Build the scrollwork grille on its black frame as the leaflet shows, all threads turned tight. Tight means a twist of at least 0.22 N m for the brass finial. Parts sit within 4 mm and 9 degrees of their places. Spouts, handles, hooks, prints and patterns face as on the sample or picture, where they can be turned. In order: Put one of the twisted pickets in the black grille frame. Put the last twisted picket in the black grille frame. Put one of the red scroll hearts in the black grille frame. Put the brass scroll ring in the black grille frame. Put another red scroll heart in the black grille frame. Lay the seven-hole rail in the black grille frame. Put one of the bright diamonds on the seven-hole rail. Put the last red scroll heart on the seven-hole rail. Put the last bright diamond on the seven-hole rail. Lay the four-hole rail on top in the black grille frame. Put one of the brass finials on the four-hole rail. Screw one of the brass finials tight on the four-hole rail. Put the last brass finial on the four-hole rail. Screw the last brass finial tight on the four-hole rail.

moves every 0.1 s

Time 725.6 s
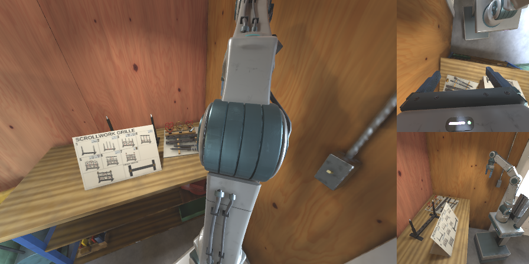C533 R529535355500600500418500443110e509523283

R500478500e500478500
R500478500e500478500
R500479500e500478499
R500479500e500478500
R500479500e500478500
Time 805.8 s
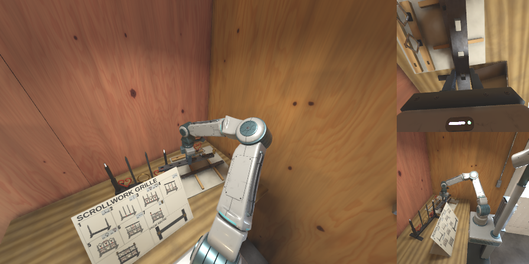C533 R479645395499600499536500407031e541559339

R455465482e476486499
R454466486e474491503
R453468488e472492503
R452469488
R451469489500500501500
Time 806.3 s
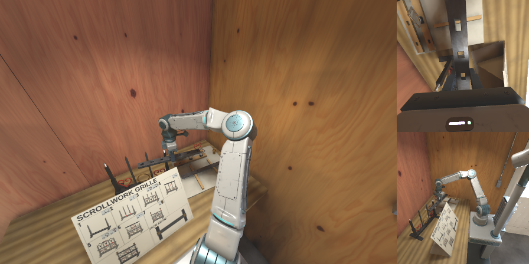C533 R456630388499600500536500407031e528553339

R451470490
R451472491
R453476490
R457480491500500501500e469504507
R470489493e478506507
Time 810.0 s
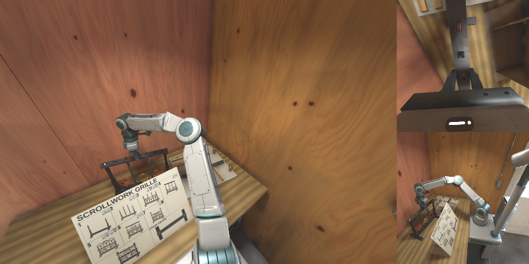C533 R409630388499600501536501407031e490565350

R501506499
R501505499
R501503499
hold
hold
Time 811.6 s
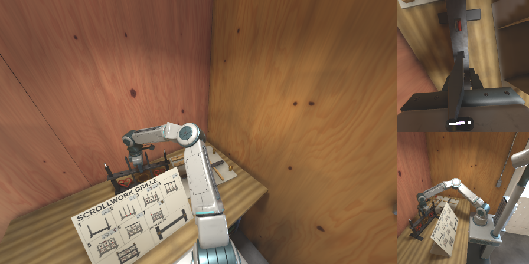C533 R410655388499600501536501407031e489574356

R501506499
R501503499
R501500499
hold
hold
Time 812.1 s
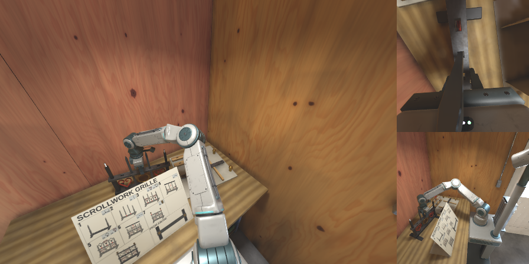C533 R410658388499600501536501407031e489575356

R501500499500500500519
hold
hold
hold
R500497500
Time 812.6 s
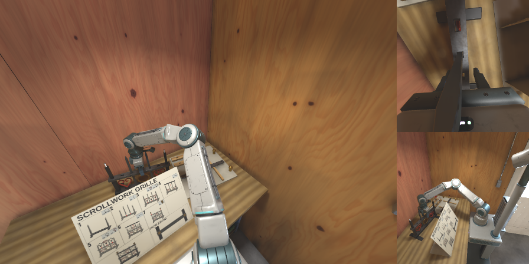C533 R410658388499600501536501407050e489575356

R500490500
R499479501
R499467502
R499456504
R497448506e498486492
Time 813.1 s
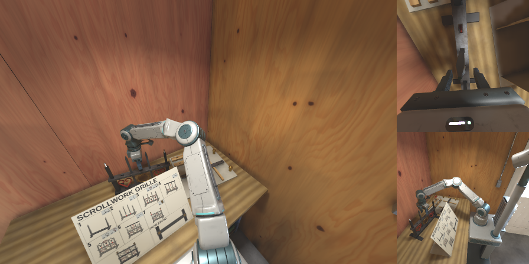C533 R409643389499600501536501407050e489570354

R495447512e493491493
R493449522e484499495
R495464534500499499500e478509499
R498485544e474522505
R507508549500498500500
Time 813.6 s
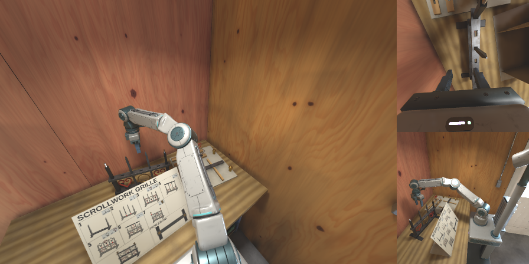C533 R407626404500600501537501407050e481571353

R517524547
R527529541
R535530535500499500500
R540529529
R545527525
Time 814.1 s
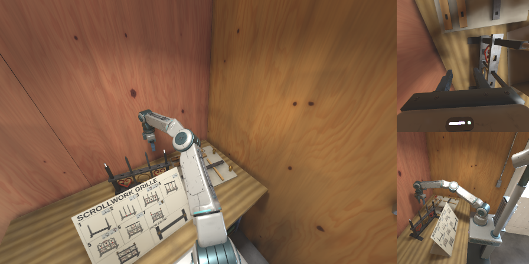C533 R423640422500600500539500408050e484582359

R548523522501499500496e537505510
R550520519e539505509
R552518517500499500483
R553516517
R553514516500499500500
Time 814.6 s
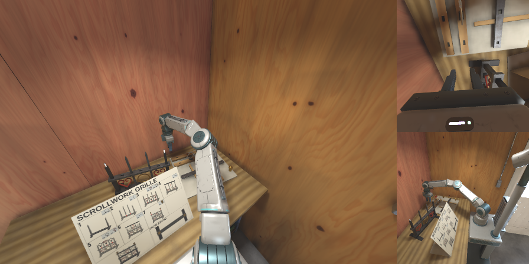C533 R449649431500600500540501408033e502584362

R553513516500499500500
R553512517e532508502
R553513518500499500500
R549515520
R544518520
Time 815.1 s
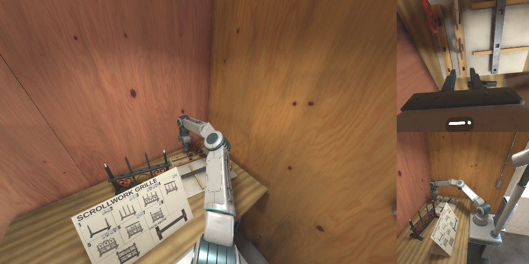C533 R474657440499600500542500409033e517588363

R533518517500499500500
R521517511
R509511506
R503505502
hold
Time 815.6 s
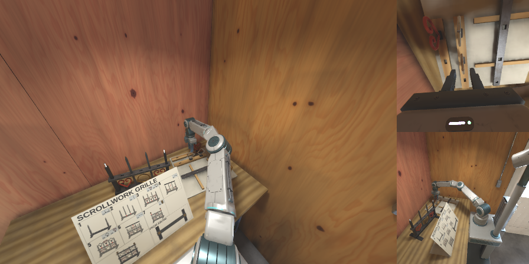C533 R482662444499600500543500409033e519594365

hold
hold
hold
hold
R499500500
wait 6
R500504500
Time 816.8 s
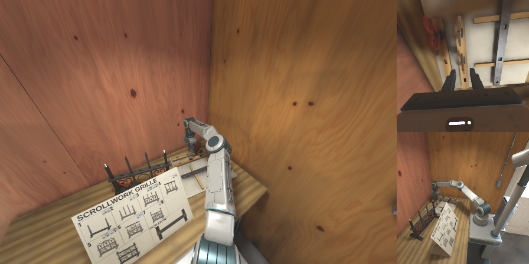C533 R482662444500600500542500409033e519593365

R499509500
R499515500
R499518500
R500517500500499500500
R499513500
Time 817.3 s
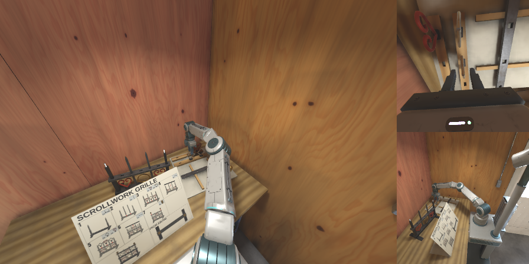C533 R482670444500600500543500410033e519597365

R499507500
hold
hold
R501499500500500500467
hold
hold
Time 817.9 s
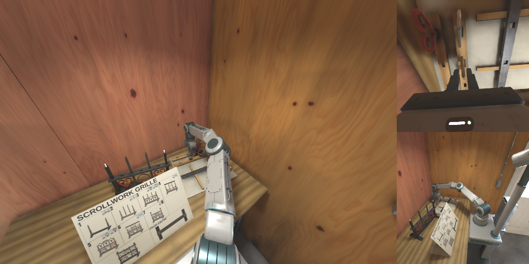C533 R482671444500600500543500410006e519597366

R500500500
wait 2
R500493500
R499485498
R497475488e510481494
R495469475500501500500e519470488
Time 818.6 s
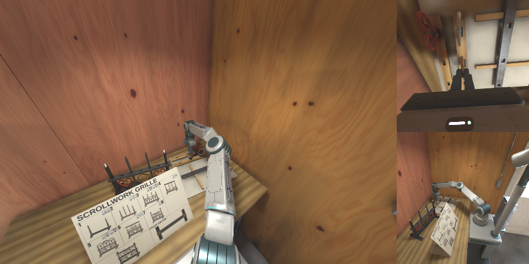C533 R481666443500600500543500410006e520594364

R492467461e525461483
R489469451
R484473446499501500500
R482476445
R479477446e508465478
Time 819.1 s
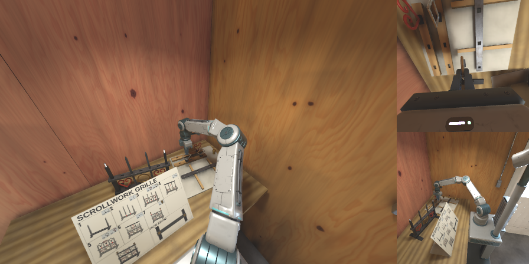C533 R476653423500600500542500409006e530573354

R476478447499501500500e504469479
R473479449e498471481
R469480450e493473482
R465481453499501500500e488476484
R462482455e483479487
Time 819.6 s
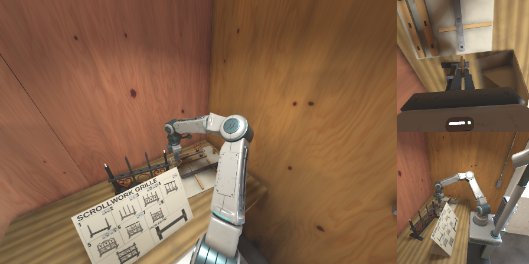C533 R461642395500600500541500409006e529559345

R457483459500501500500e478482491
R455484462500501500500e475486494
R451485465
R449487469499501500500
R446488474
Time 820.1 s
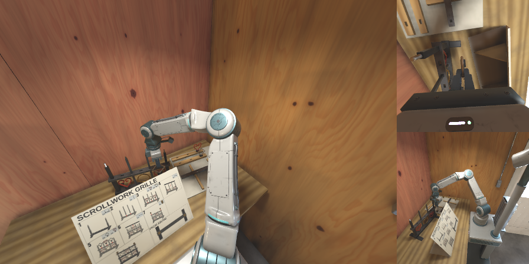C533 R440635378500600500539500408006e515552342

R445489478500501500500e460503504
R443490482e458507506
R442491485500501501500e454511506
R440493489e451514505
R441495493500501500500e449518504
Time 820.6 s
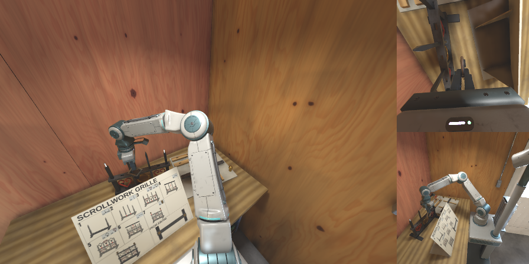C533 R409630368500600499537500407006e493556344

R443499498e448522503
R449504503501501500500e452524502
R466509506
R483511508500501501500
R497508506
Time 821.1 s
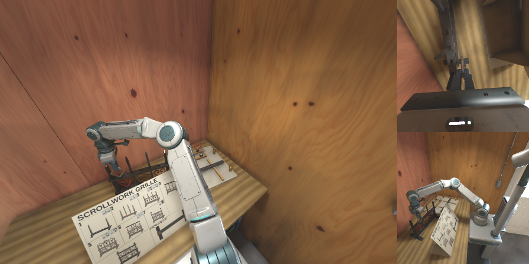C533 R389632368500600500536500407006e473566346

hold
hold
hold
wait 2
R500500500
hold
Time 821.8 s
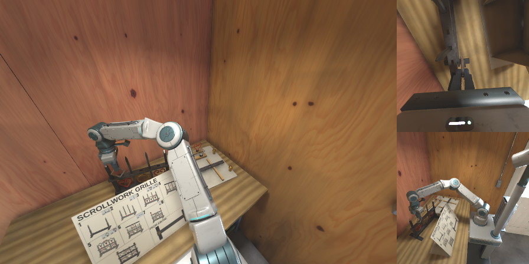C533 R388633369500600499536500407006e473566346

hold
R498500505501500500500
R496501510501500499500
R493502515501500498500
R491503517502500498500
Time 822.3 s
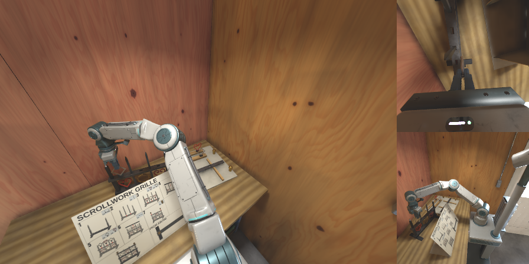C533 R387634373501600500536500407006e470569346

R492503516
R494503512502500499500
R497503508
R498503503
R500505501
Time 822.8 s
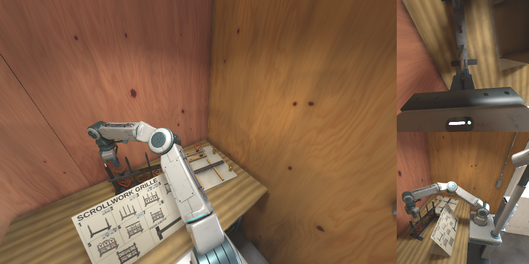C533 R384635378502600503536502407006e465573346

R501506500
R501506500
R501506500
R501506500
R501506500
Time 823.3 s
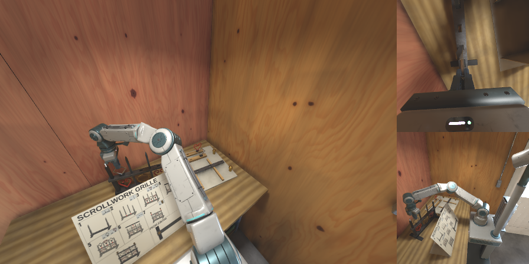C533 R384638378502600502536502407006e465573347

hold
hold
R501502500500500499528
hold
R500501500
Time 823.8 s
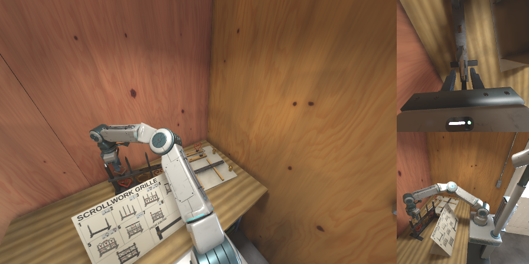C533 R384639378502600502536501407034e465574347

hold
R500499500
R500493500
R500486498
R504478489
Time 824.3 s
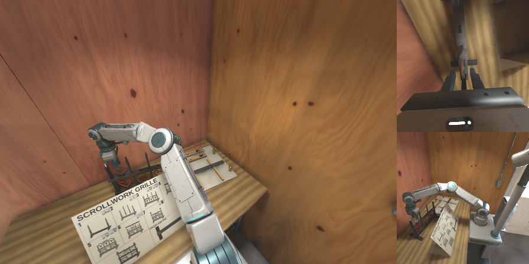C533 R384636377502600503536502407034e465573346

R511475479e516479495
R524470474e529469493
R536469477501499500500e539464491
R545470492502499499500e544466491
R549473508502499499500
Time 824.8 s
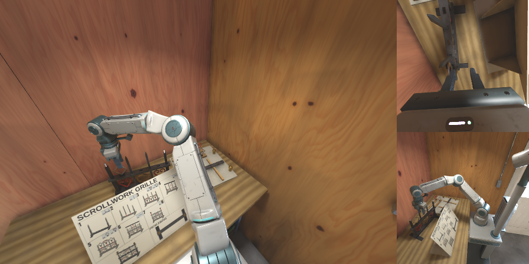C533 R399622369503600505537504407034e479558343

R549478524502499499500
R547482532
R545487537502499500500e533494502
R544492541502498500500
R543497543502498499500
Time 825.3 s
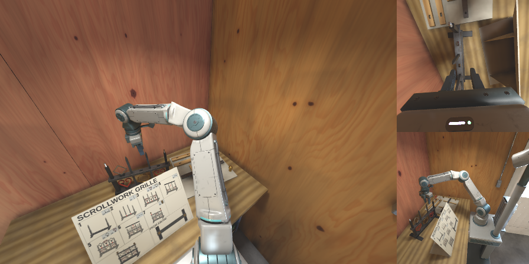C533 R422615386503600508539507408034e498552341

R541500544502499499500
R539504544502499499500e520508509
R539507546503499500500e520511511
R539510546503499500500e519513511
R539513545503499500500e516514511
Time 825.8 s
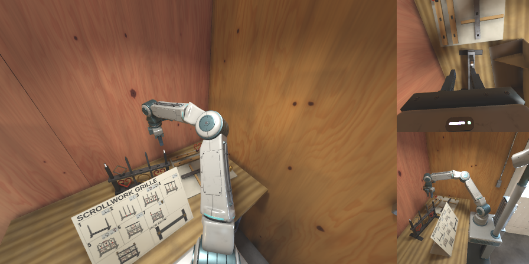C533 R442617408504599512541510409034e508556346

R537515543502498499500e514516513
R537518544502498499500e513519514
R537520544502499500500
R536522542502499500497
R536523541503499500500
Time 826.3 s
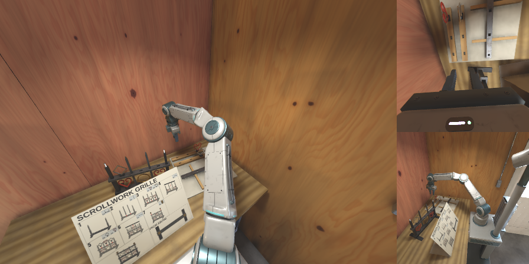C533 R461627430504599515543512411031e514565352

R535526540
R536528540502499500500
R535529539502499499500e506532516
R535531538503499499500
R534532536
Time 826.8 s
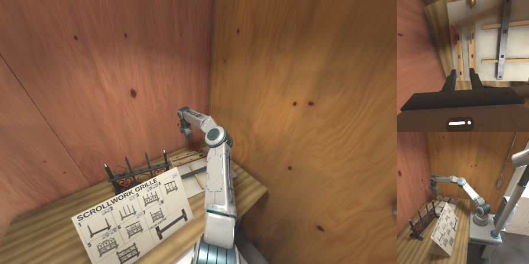C533 R479642449504598518545515412031e517580360

R534534535502499500500
R532535534502499500500
R530537531503499500500
R526535527
R518528519502499499500
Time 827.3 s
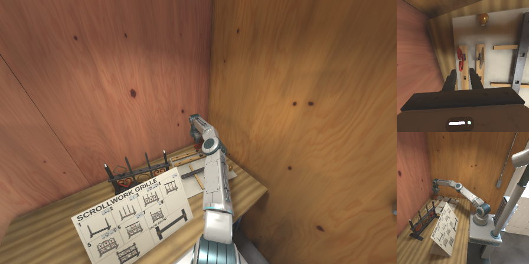C533 R494659464504598521546517413031e514598366

R510519511
R504508505
hold
hold
hold
R500500500
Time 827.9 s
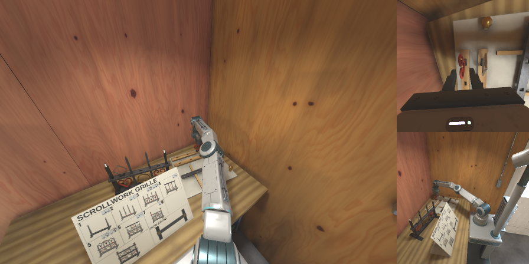C533 R496663466505598522546517413031e512603367

hold
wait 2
R500504500
R501509500
R502515500
R504517500
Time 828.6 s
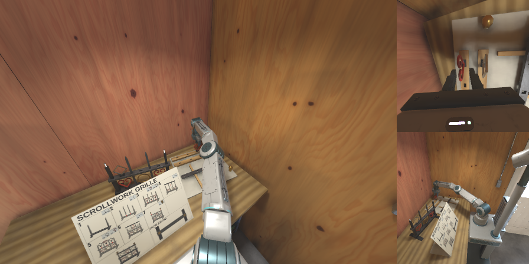C533 R496667466504598522546517413031e512605368

R503515500500501500500
R502511501
R500506501
hold
hold
